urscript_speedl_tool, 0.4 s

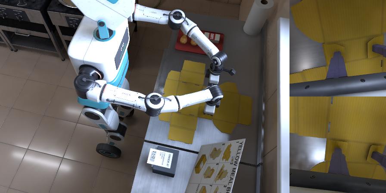R 310 1314 647, 3 99 13, 24 -14 96, 0. L 341 1312 776, -3 99 -13, -23 -13 -96, 0. Base. Camera 2185, -2 87 49, 100 2 0

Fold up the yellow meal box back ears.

speedl(in_tool([0.073, -0.040, -0.183, 0.08, 0.00, 0.00]), a=5) # right
rq_move(255) # right
speedl(in_tool([-0.072, -0.037, -0.179, 0.07, -0.01, 0.00]), a=5) # left
rq_move(255) # left
set_base([0.000, 0.000, 0.000])
